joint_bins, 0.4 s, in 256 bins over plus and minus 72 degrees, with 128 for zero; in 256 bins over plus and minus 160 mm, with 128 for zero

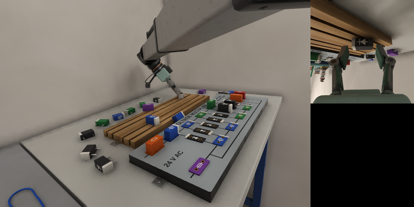R joints 39 83 285 285 -36 -92 -77, 741 -721 53, -48 -36 -80, 64 -77 -3, 57. Torso joints 702. Base. Camera 279 -12 256, 63 -72 -30, -77 -63 -9

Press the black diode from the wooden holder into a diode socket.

127 127 129 129 121 127 131 151 128 128 128 128
